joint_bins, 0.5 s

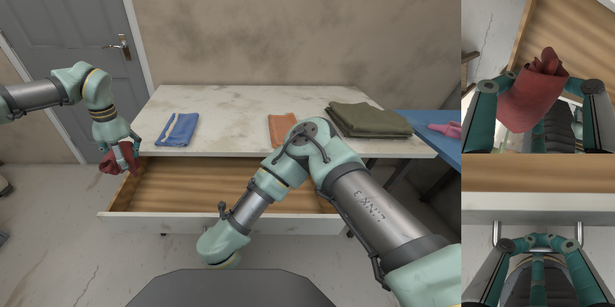R joints 91 -5 -132 117 -164 92 54, 420 26 688, 54 0 -84, -42 -87 -27, 0, tips 0 -5 146, 4 4 145, -7 4 145. L joints 108 45 -111 81 -108 101 -35, 564 328 888, 0 0 -100, 81 -59 0, 43, tips 0 30 147, 24 -14 147, -26 -15 147. Torso joints 251. Base. Head 0 40. Camera 113 3 1296, 76 0 -65, 0 -100 0

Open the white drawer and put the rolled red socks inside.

134 115 120 138 129 129 149 63 128 128 128 128 128 128 128 128 128 128 128 128 128 128 128 128 74 128 128 128 128 128 128 128 128 128 127 128 128 128 128 128
